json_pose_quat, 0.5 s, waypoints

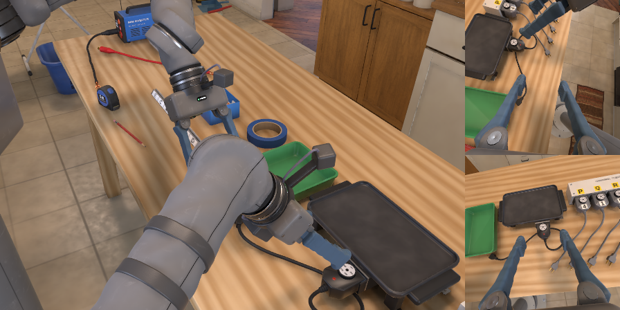R 645 -68 189, 55 33 -77, 52 -85 0, 78. L 489 49 205, 35 -47 -81, -80 -60 0, 76. Camera 530 -527 688, -3 80 -60, 100 4 0
{"right": {"position": [0.645, -0.068, 0.189], "rotation": [0.090, -0.905, -0.254, -0.330], "gripper": 0.078}, "left": {"position": [0.489, 0.049, 0.205], "rotation": [0.141, 0.850, -0.427, 0.275], "gripper": 0.076}}

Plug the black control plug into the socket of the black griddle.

{"right": {"position": [0.644, -0.068, 0.191], "rotation": [0.090, -0.905, -0.254, -0.328]}}
